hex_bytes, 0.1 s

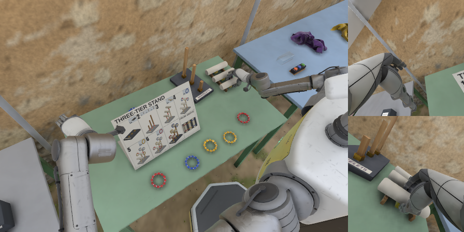R 404 990 939, -19 94 29, -52 -34 78, 37, tips 14 22 135, 25 75 136, 6 75 136, -11 75 131. L -300 661 364, -29 93 24, 71 37 -60, 104, tips 9 10 133, 25 -112 135, 6 -113 135, -11 -113 131. Base. Camera 1038, 3 83 56, 100 -4 0

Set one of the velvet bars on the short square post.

800800800800800800CD57FF86C7E88017CE7F68007E27F5800800800800800800800800800000800800800800800800800800800800800800800800800
